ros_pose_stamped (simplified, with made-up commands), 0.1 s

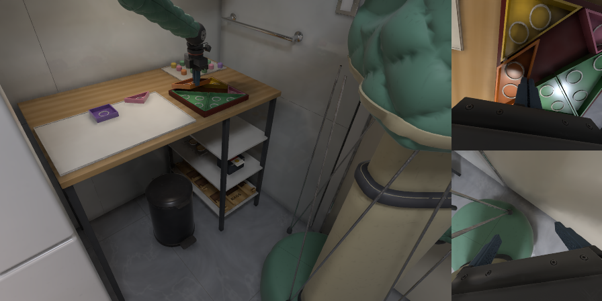R 23 -272 448, 40 -1 -92, -4 -100 -1, 110. L 537 589 906, 0 0 -100, -76 -65 0, 2. Base. Camera -589 511 1405, 79 -5 -62, -3 -100 4
right_pose: {position: {x: 0.0229, y: -0.2720, z: 0.4484}, orientation: {x: -0.979, y: 0.021, z: -0.203, w: 0.001}}
right_gripper: {position: 0.1100}
left_pose: {position: {x: 0.5366, y: 0.5895, z: 0.9060}, orientation: {x: -0.909, y: 0.417, z: 0.000, w: 0.001}}
left_gripper: {position: 0.0019}
base: {forward: 0.0000, left: 0.0000, turn_left: 0.000}

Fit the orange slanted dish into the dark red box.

right_pose: {position: {x: 0.0228, y: -0.2721, z: 0.4483}, orientation: {x: -0.979, y: 0.021, z: -0.202, w: 0.001}}
left_pose: {position: {x: 0.5366, y: 0.5899, z: 0.9018}, orientation: {x: -0.909, y: 0.417, z: 0.001, w: 0.001}}
left_gripper: {position: 0.0000}
